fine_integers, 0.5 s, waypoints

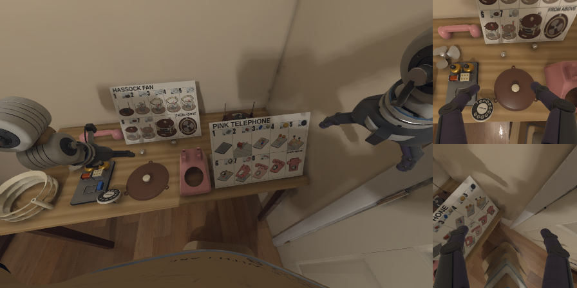R 323 -270 1220, 37 -37 -85, -71 -71 0, 126, tips 0 -74 146, 0 74 147. L 375 392 1014, 52 14 -84, 25 -97 0, 91, tips 0 54 146, 0 -54 147. Base. Camera 93 8 1460, 64 6 -77, 9 -100 0
32295,-27010,122025,26188,-10850,7485,12610,0,-7443,14610,0,7377,14668,37473,39198,101400,-29219,-3717,-8562,9142,0,5427,14625,0,-5374,14675,0,0,0

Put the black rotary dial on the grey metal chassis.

32271,-26954,122038,26188,-10849,7480,12610,0,-7436,14613,0,7360,14675,29106,46222,90882,-31394,-304,-131,9149,0,5416,14616,0,-5383,14676,-2,-6,-2
